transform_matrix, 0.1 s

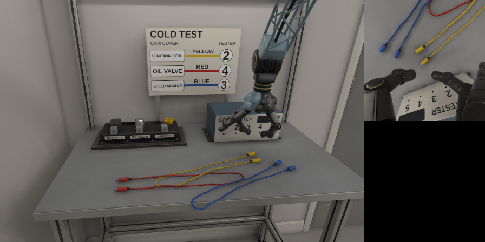R 700 -300 97, 1 0 -100, 82 57 1, 34, tips 0 -31 158, 30 125 157, 0 26 160, -30 125 157. Camera 162 384 498, 77 -50 -39, -54 -84 1
matrix: -0.566 0.824 0.013 0.700 0.824 0.566 0.001 -0.300 -0.006 0.011 -1.000 0.097; gripper: 0.034; thumb: 0.000 -0.031 0.158; index: 0.030 0.125 0.157; middle: 0.000 0.026 0.160; ring: -0.030 0.125 0.157

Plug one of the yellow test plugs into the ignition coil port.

matrix: -0.486 0.874 0.022 0.706 0.874 0.486 -0.003 -0.297 -0.013 0.018 -1.000 0.077; gripper: 0.031; thumb: 0.000 -0.029 0.158; index: 0.030 0.124 0.157; ring: -0.030 0.124 0.157
